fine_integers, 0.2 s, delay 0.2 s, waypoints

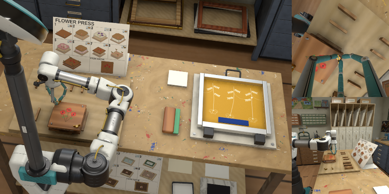R 534 108 78, 0 0 -100, 100 6 0, 15, tips 0 -16 200, 11 6 199, -10 7 199. Base. Camera -651 -411 1695, 62 3 -78, 12 -99 6
53428,10802,7754,-21512,-22867,-14,1464,0,-1615,19979,1098,635,19905,-985,742,19901,0,0,0

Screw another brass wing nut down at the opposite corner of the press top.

53906,10136,7688,-30317,-8416,-26,1368,0,-1296,19890,1130,650,19916,-1149,663,19929,-75,6,5
